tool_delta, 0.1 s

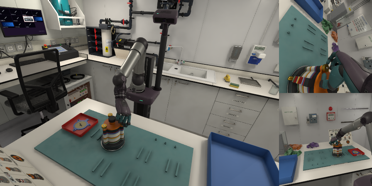R -71 497 559, -28 94 -20, 59 0 -81, 20, tips 17 23 107, 17 72 108, 6 44 74, -10 41 65, -21 39 59. Base. Camera 661, 3 47 88, 100 -6 0

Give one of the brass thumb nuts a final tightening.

R500500500500500500494t501507500i501493500m500500500r500500499l500500500 B500500500
